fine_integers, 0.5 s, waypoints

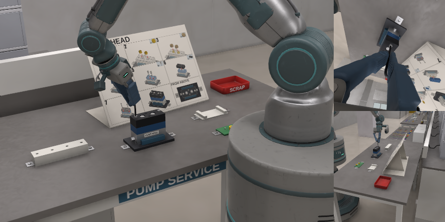R 452 298 147, 17 -44 -88, 93 37 0, 4. Base. Camera -852 577 675, 88 -26 -39, -29 -95 -3
45222,29824,14733,15216,22439,-3799,431,0,0,0

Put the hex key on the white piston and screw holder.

44892,30449,16733,15511,22296,-3934,0,37,14,2
